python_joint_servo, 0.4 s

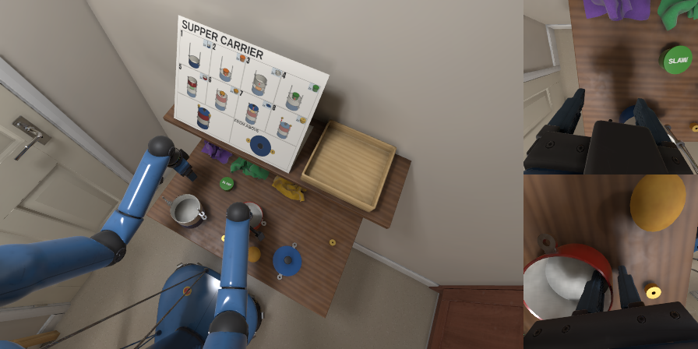R joints -26 9 77 0 -87 -65, 446 -35 28, 0 0 -100, -100 -1 0, 25. L joints 6 10 94 1 -97 -17, 522 258 128, 12 0 -99, -20 -98 -3, 80. Torso joints 796. Base. Camera 293 -184 1037, 36 17 -92, 47 -88 2
right.servo_j([-0.458, 0.160, 1.350, 0.000, -1.515, -1.126])
right.gripper.move(0.025)
left.servo_j([0.099, 0.178, 1.637, 0.009, -1.698, -0.300])
left.gripper.move(0.080)
torso.move(0.796)
base.move(0.000, 0.000, 0.000)

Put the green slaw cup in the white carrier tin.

left.servo_j([-0.033, 0.228, 1.431, -0.003, -1.614, -0.260])
